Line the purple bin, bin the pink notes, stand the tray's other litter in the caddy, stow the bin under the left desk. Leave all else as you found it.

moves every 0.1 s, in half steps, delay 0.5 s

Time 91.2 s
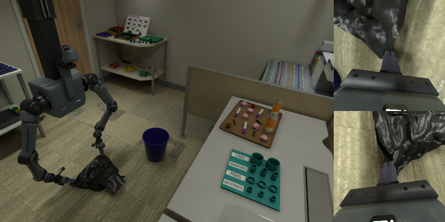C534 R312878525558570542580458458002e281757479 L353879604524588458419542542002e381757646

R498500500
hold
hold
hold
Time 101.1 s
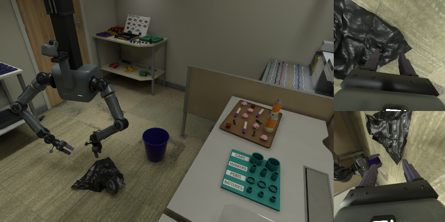C534 R295840577581557487443582509070e199737600 L351856583500600500516500599054e418746564

B492507463
B493506469
B495505476
B496503483
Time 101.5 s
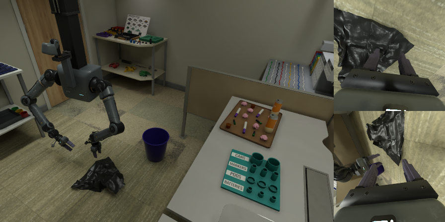C534 R293840588577557472446582519070e204737633 L350856583500600500535500594054e411746550

B498502489
hold
hold
hold
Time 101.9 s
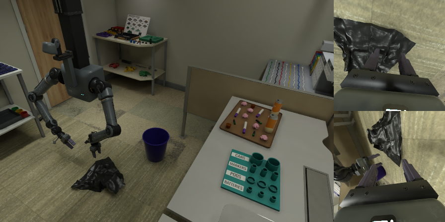C534 R293840593574557464448582525070e209737647 L349856583500600500544500590054e406746544

hold
hold
L479524470
L459548439
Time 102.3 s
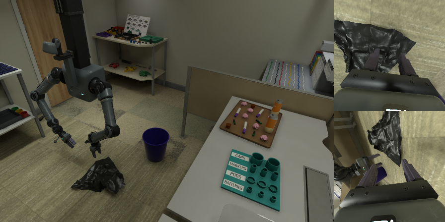C534 R293840594573557463449582526070e210737649 L348856582500600500546500589054e405746543

L446554423
L444554423
L448554427
L452556431500498500500
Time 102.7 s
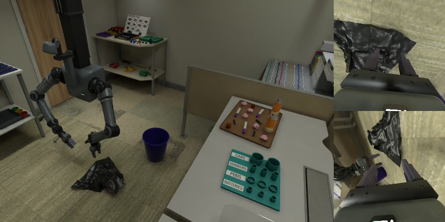C534 R293840594573557463449582526070e210737649 L347858580500600500546500589054e403747543

L456558435
L461558441
L473556461
L490556484500500500500
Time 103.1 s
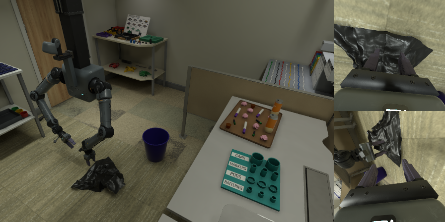C534 R293840594573557463449582525070e210737649 L335871564500600500546500589054e390750543

L500556498
L506552502
L504538500
L500522498
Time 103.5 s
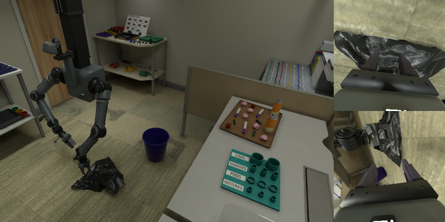C534 R293840594573557463449582526070e210737649 L327883552500600500545500589054e374753549

hold
L500502496
L506502496500500500490
L506504498500500500490
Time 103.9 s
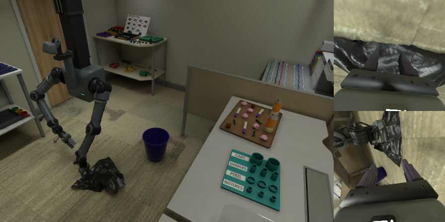C534 R293840594573557463449582526070e210737649 L327894552500600501545499589054e360757562

L506504498500500498490
hold
L506502500500500500490
L506502502500500500490
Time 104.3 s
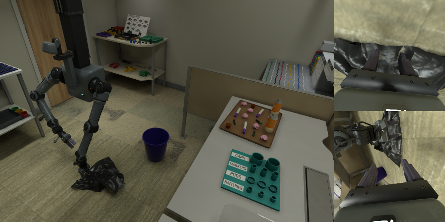C534 R293840594573557463449582525070e210737649 L326895552500600500545500589054e357757566

L506504502500500500490
L506504502500498500490
hold
L506502502500500500490
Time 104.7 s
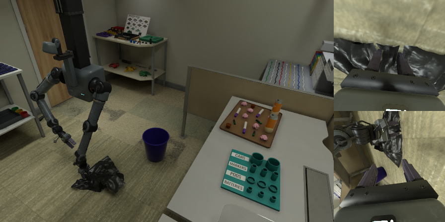C534 R293840594573557463449582526070e210737649 L326895551500600500545500589044e354757568

L506502504500500500490
L506504502500500500490
L506504502500500498490
L506502504500500498490
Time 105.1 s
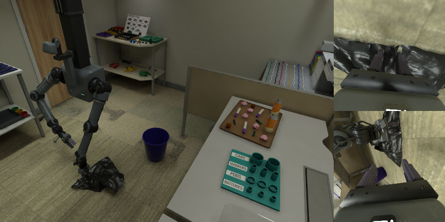C534 R293840594573557463449582525070e210737649 L326895551500600500545500589034e356757566

L506502504500500500490
L508504504500500500493
L506504504500500500493
L506502504500500500494
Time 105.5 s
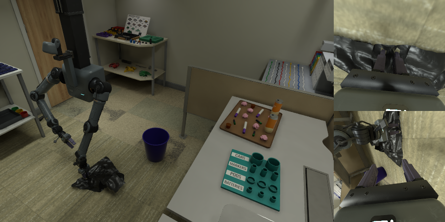C534 R293840594573557463449582525070e210737649 L326895551500600500545500589024e354757568

L506502504500500500495
L506504504
hold
L504502502500498500495
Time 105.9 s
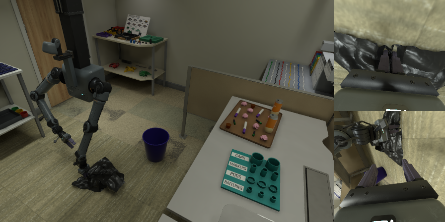C534 R293840594573557463449582525070e210737649 L326895551500600500545500589011e355757567

hold
L504504502500500500500
hold
hold
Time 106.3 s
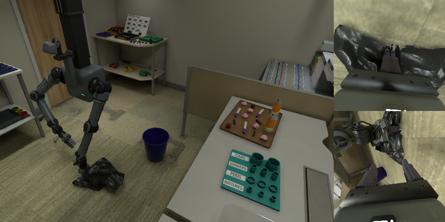C534 R293840594573557463449582525070e210737649 L326895551500600500545500589002e356757566

hold
hold
hold
hold
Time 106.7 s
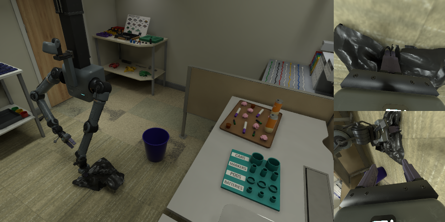C534 R293840594573557463449582525070e210737649 L326895551500600500545500589002e355757567

hold
hold
hold
hold
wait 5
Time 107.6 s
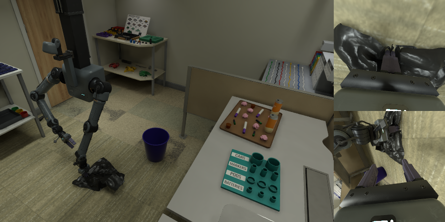C534 R293840594573557463449582525070e210737649 L326895551500600500545500589002e355757567

hold
L504490502
L504476504
L508464498
L508454498502500502500
L506444500504500506500e562472432
L508436504504500510500
L510430504506500512500
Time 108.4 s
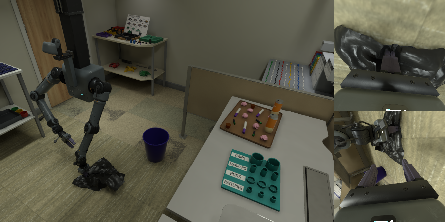C534 R292840595573557463449582526070e210737649 L326892552500600500545500589002e363757559

L514428504506500512500
L514428504506500512500
L512428506506500512500
L508436504506500512500
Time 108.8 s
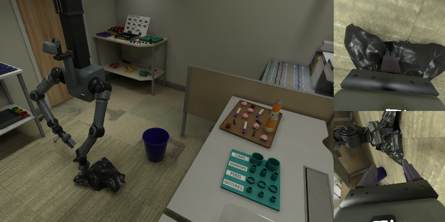C534 R293840594573557463449582525070e210737649 L328880552496600502545501589002e378751544

L506454502506500508500
L502470500504500506500
L500484502
L500494502
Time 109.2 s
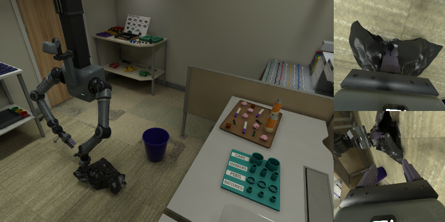C534 R293840594573557463449582525070e210737649 L331864553487599506545501589002e394742535

L500498500
hold
hold
hold
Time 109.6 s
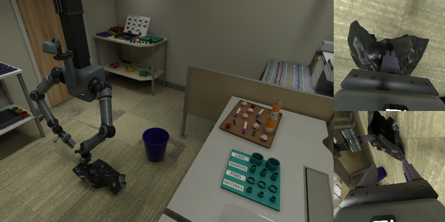C534 R293840594573557463449582525070e210737649 L332857553482598509545500589002e400738532

hold
hold
hold
hold
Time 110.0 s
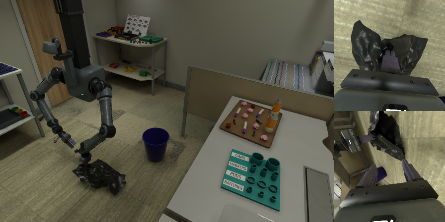C534 R293840594573557463449582526070e210737649 L332856553482598509545500589002e400738532

hold
hold
hold
hold
